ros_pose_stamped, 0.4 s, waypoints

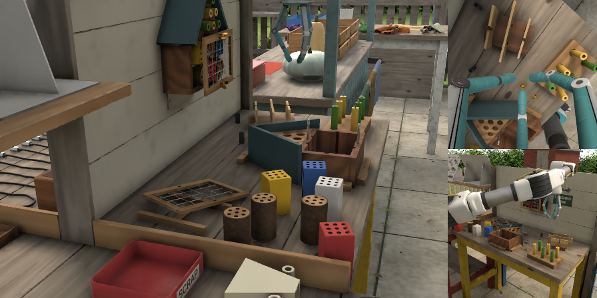R 625 -375 1069, -1 1 -100, -99 -14 1, 25, tips 0 -18 199, 17 10 199, -16 9 199. Base. Camera 263 1013 1310, 37 -87 -34, -92 -38 -2
pose: {position: {x: 0.6252, y: -0.3753, z: 1.0689}, orientation: {x: -0.755, y: 0.656, z: 0.005, w: 0.001}}
gripper: {position: 0.0248}
thumb: {thumb_x: 0.0000, thumb_y: -0.0183, thumb_z: 0.1993}
index: {index_x: 0.0167, index_y: 0.0096, index_z: 0.1994}
middle: {middle_x: -0.0163, middle_y: 0.0094, middle_z: 0.1994}
base: {forward: 0.0000, left: 0.0000, turn_left: 0.000}

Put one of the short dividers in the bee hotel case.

pose: {position: {x: 0.6480, y: -0.4152, z: 1.0569}, orientation: {x: -0.821, y: 0.571, z: 0.001, w: 0.001}}
gripper: {position: 0.0261}
thumb: {thumb_x: 0.0000, thumb_y: -0.0193, thumb_z: 0.1993}
index: {index_x: 0.0163, index_y: 0.0096, index_z: 0.1991}
middle: {middle_x: -0.0173, middle_y: 0.0094, middle_z: 0.1994}
